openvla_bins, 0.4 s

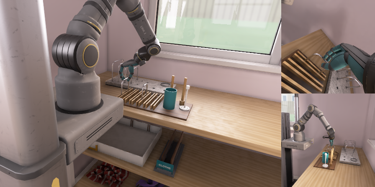R -75 -76 954, -16 88 45, -90 -31 29, 15, tips 13 25 104, 20 53 105, 5 53 105. Base. Camera 388, 6 -93 -37

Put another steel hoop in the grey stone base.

128 128 128 128 128 128 3 128 134 127 127 124 127 127 124 125 128 128 128
